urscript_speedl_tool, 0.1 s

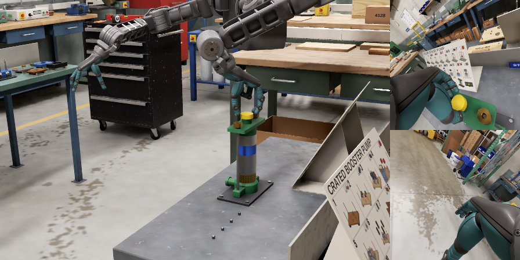R -435 456 2059, 0 100 0, -97 0 -23, 96, tips 15 -12 123, 21 106 124, 4 106 125, -13 107 122. L 142 406 1475, 0 100 0, -95 0 -32, 41, tips 15 -19 125, 24 -74 125, 6 -74 126, -10 -42 57. Base. Camera 663, -1 30 95, 100 2 0

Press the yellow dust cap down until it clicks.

speedl(in_tool([0.000, 0.000, 0.000, 0.00, 0.00, 0.00]), a=5) # right
rq_move(0) # right
set_thumb([0.000, 0.000, 0.000]) # right
set_index([0.000, 0.000, 0.000]) # right
set_middle([0.000, 0.000, 0.000]) # right
set_ring([0.000, 0.000, 0.000]) # right
speedl(in_tool([-0.039, -0.020, -0.110, 0.00, 0.00, 0.00]), a=5) # left
rq_move(32) # left
set_thumb([0.000, 0.043, 0.005]) # left
set_index([0.000, -0.046, 0.001]) # left
set_middle([0.000, -0.049, 0.005]) # left
set_ring([0.000, 0.006, 0.014]) # left
set_base([0.000, 0.000, 0.00])
